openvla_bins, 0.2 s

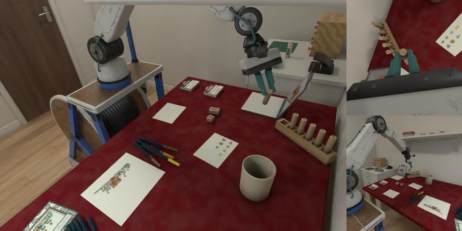R 312 -83 677, 37 90 23, -93 36 9, 17. Camera 569, -9 -80 -59

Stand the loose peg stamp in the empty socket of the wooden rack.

148 122 133 101 116 122 0
